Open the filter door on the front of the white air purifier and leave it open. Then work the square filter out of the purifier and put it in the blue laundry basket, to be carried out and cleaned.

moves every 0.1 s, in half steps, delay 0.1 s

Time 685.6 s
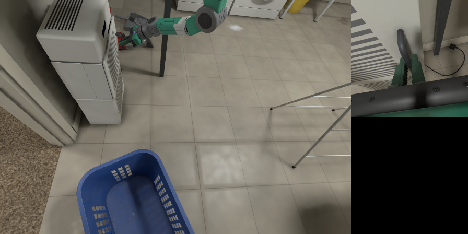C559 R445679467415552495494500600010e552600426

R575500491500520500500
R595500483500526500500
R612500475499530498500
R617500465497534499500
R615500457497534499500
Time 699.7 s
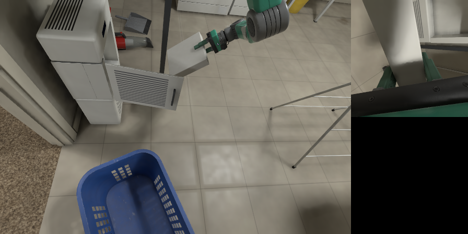C559 R556663449423563492437422494045e585575385

R573506504500506500500
R543504504500504500500
hold
R502500499
hold
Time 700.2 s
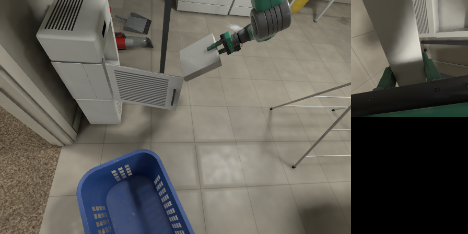C559 R571664450423564495436423496045e588575389

hold
B500502500
B500506500
B500513500
B500521500
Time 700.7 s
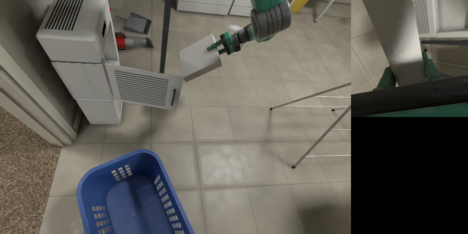C559 R571664449423564495436423496045e588575388

B500529500
B500535500
B500541500
B500546500
B500552500
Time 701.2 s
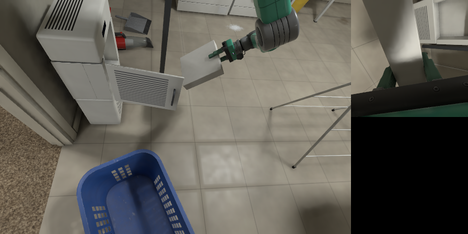C559 R572664433423564495436423496045e589575372

B499557499
B499561499
B500565500
R499500498499500503500 B500568500
R499500498 B500571500
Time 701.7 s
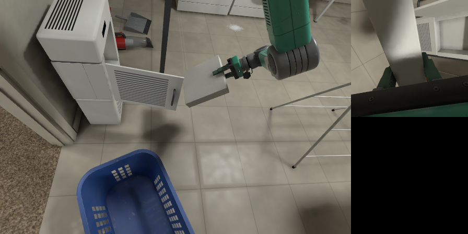C559 R575664402423564495436423496045e591575341

B500572500
B499574500
B499574500
B500573499
B500572499
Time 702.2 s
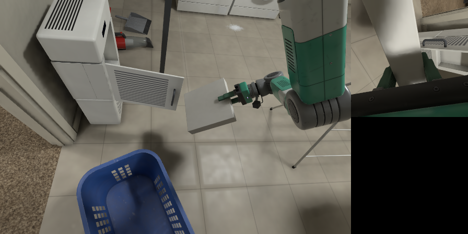C559 R577664363423563495437423496045e594575303

B500571500
B500568500
B499564500
B499560500
B500556500
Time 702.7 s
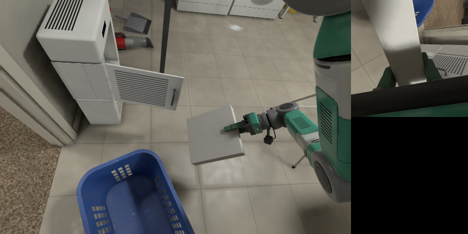C559 R579664326423563495437423496045e596575266

B500552500
B500546500
B500540500
B499533499
B499526499
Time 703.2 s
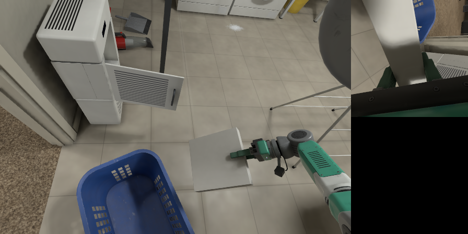C559 R581664300423563495437423496045e598575239

B500520500
B501513500
hold
hold
hold
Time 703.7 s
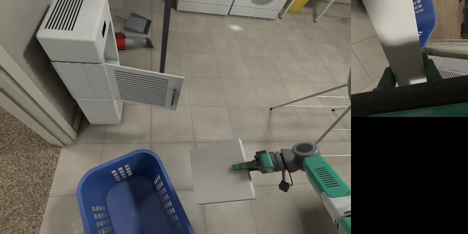C559 R581664290423563495437423497045e598575230

hold
hold
hold
hold
R500502500
R500514500e500514500
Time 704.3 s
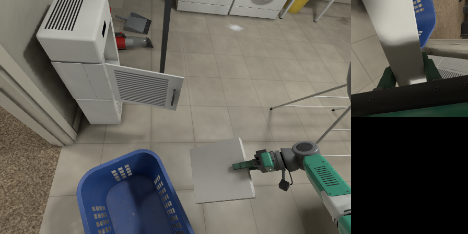C559 R582664291423563495437423496045e598575230

R500528500e500530500
R500534500e501538497
R500526500e501528497
hold
hold
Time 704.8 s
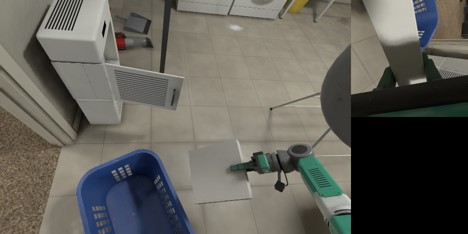C559 R582670291423563495437423496045e598581230

hold
R471502487500498500500
R438506472501494497500
R405508458500488496500
R394510451501482494500
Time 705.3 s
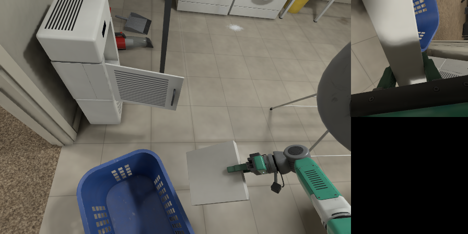C559 R577671289424564494436424495045e597581227

R391510450502476492500
R389510446502472492500
R389508446503468489500
R392508447505468485500
R394506446507468481500
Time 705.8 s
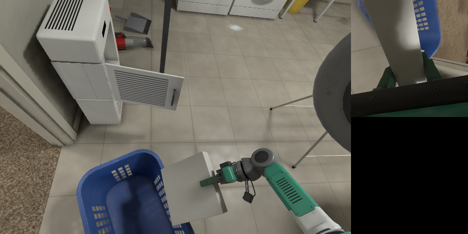C559 R550674276432571481432429481045e592578220

R395504445511472479500e482498486
R400508449512478474500e471500480
R408516454516484469500e460504478
R425534462519490467500e451510481
R442552470521494466500e442516482
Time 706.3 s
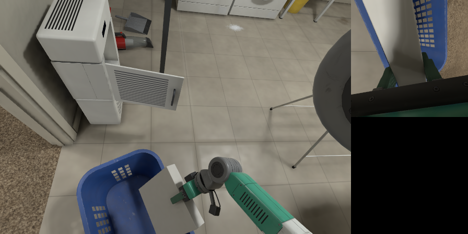C559 R525677264455586475424449460045e587578216

R454570475521496466500e430520487
R460580478521498466500
R467596481519500467500
R471606483519500470500
R477614486515500474500
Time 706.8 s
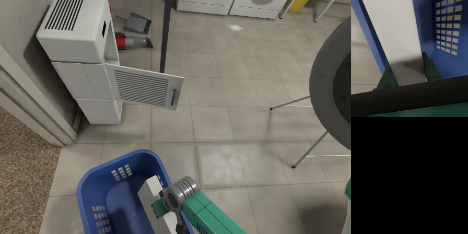C559 R513694258483598491415481451045e570583214

R482618490512498481500
R489620493506500487500e430550562
R493618497505500492500e433550574
R495602496e445544579
R500586496e455538580
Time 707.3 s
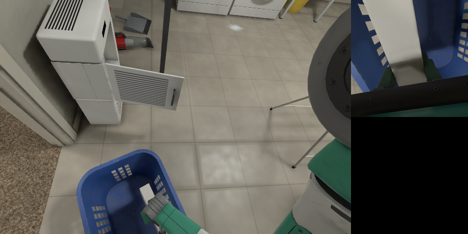C559 R509724256499600500413499450045e551595227

R503562498497500499500e466530566
R502544499
R501526497
R501516497
hold
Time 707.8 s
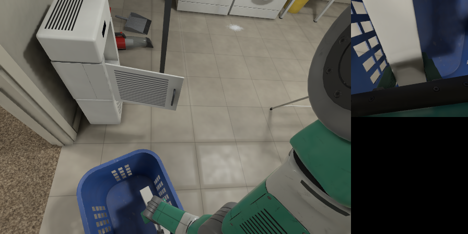C559 R509739256499600500413500450045e543602242

hold
hold
R500502500499500498530
hold
hold
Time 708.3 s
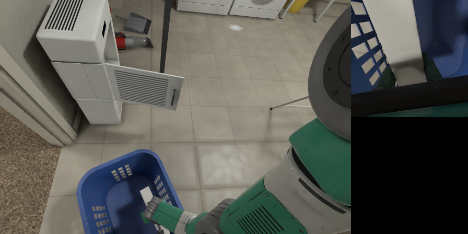C559 R509740255500600500413500450057e542602243

hold
R501496497
R499476498
R499450498
R501416497
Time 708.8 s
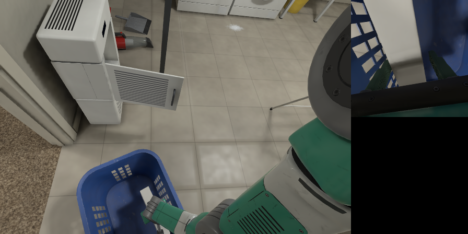C559 R509739256500600500413500450075e543601242

R502392499500500500515
R503378501
R504378502502500499527e541444414
R504378502e532444423
R500382500e528446435
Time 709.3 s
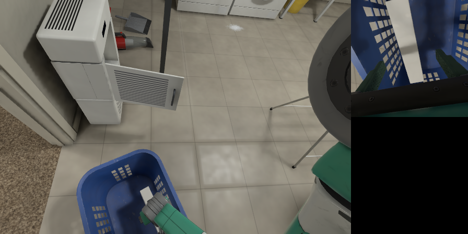C559 R509713255500600499413499450110e555590220

R500400500e523454450
R501424502e515466467
R499456503e507480481
Re502492492
R500498500
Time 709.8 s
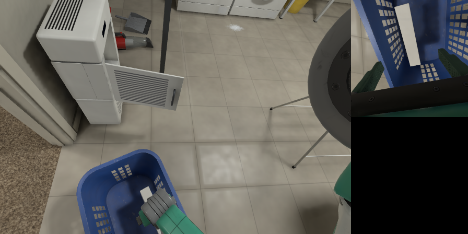C559 R509692255500600500413500450110e560581209

hold
hold
hold
hold
hold
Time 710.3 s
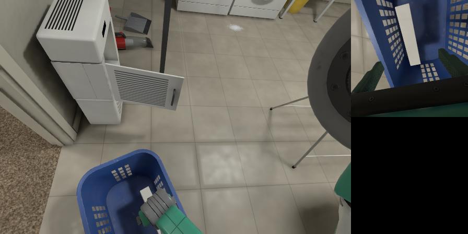C559 R509691255500600500413500450110e560581208

hold
hold
hold
hold
hold
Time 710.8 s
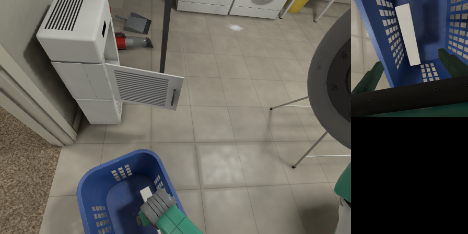C559 R509691255500600500413500450110e560581208

done
